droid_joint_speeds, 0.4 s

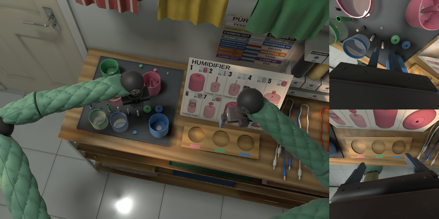R joints 110 78 -83 124 -71 109 -130, 549 -433 199, 0 0 -100, -1 -100 0, 110. L joints 107 26 -94 105 -75 89 -93, 693 -42 120, 0 0 -100, 15 -99 0, 27. Torso joints 453. Base. Camera 147 -117 1330, 39 -3 -92, -8 -100 0

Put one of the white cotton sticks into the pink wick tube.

[0.00, 0.00, 0.00, 0.00, 0.00, 0.00, 0.00, 0.00, -0.03, 0.02, -0.01, 0.05, -0.04, -0.03, -0.02, 0.76, 0.000, 0.000, 0.000, 0.000]
